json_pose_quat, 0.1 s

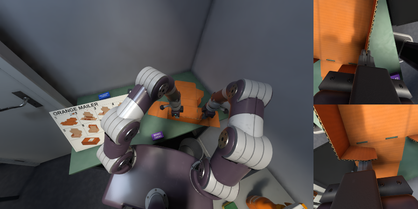R 452 -257 827, -2 0 -100, 100 2 -2, 0. L 407 -58 849, 2 -24 -97, -100 0 -2, 2. Base. Head 12 54. Camera 10 14 1518, 57 12 -81, 20 -98 0
{"right": {"position": [0.452, -0.257, 0.827], "rotation": [0.007, -0.701, -0.713, 0.007], "gripper": 0.000}, "left": {"position": [0.407, -0.058, 0.849], "rotation": [0.078, 0.702, -0.703, 0.091], "gripper": 0.002}, "base": [0.000, 0.000, 0.000], "head": [0.202, 0.949]}

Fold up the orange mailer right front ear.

{"right": {"position": [0.462, -0.226, 0.827], "rotation": [0.006, -0.701, -0.713, 0.004]}, "left": {"position": [0.405, -0.057, 0.836], "rotation": [0.079, 0.706, -0.699, 0.083], "gripper": 0.000}}
